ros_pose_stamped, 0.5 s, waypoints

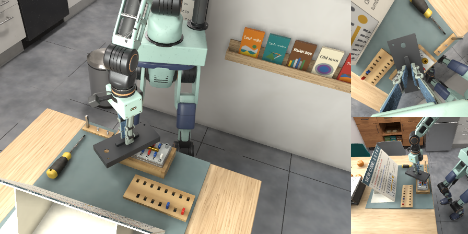R 474 -97 139, -3 3 -100, -80 -60 0, 13. Base. Camera 1155 -16 864, -73 6 -68, 0 100 9
pose: {position: {x: 0.4739, y: -0.0973, z: 0.1394}, orientation: {x: -0.894, y: 0.448, z: 0.021, w: 0.008}}
gripper: {position: 0.0132}
base: {forward: 0.0000, left: 0.0000, turn_left: 0.000}

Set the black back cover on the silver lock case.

pose: {position: {x: 0.4480, y: -0.0633, z: 0.1334}, orientation: {x: -0.589, y: 0.808, z: 0.031, w: -0.004}}
gripper: {position: 0.0000}
base: {forward: -0.0004, left: -0.0002, turn_left: 0.000}
